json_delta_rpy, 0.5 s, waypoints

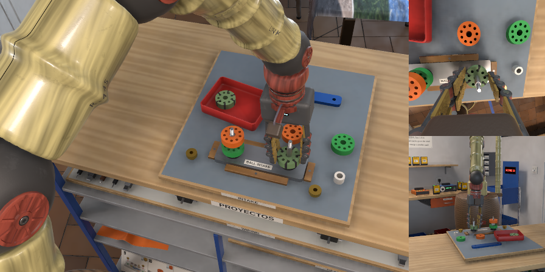R 576 -136 74, 1 -7 -100, 11 -99 7, 47. Camera 9 -295 868, 53 34 -78, 44 -90 -9

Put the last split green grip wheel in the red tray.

{"arm": {"position": {"x": 0.2, "y": 0.4, "z": 0.8}, "rotation": {"roll": -1.7, "pitch": -0.2, "yaw": -0.1}, "grip": 0.29}}
